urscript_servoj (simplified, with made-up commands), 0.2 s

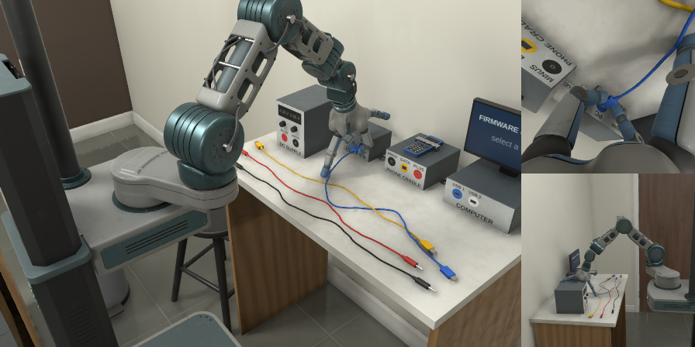R joints 63 -75 39 97 3 21 -81, 642 -55 47, 38 4 -93, -3 100 3, 10, tips 0 -13 157, 126 0 136, 0 16 157, -124 0 137. Torso joints 582. Base. Camera -217 -859 701, 47 71 -53, 81 -58 -5
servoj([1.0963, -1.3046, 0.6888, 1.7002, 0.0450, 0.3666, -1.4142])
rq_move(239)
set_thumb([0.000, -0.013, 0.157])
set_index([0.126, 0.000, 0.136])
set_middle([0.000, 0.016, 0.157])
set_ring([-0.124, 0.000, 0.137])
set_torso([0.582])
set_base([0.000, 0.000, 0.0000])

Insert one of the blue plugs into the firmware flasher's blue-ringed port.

servoj([1.0857, -1.2909, 0.6989, 1.6832, 0.0449, 0.3717, -1.4160])
rq_move(255)
set_thumb([0.000, 0.008, 0.145])
set_middle([0.000, -0.017, 0.134])
set_ring([-0.125, 0.000, 0.136])
set_base([0.000, 0.000, 0.0002])
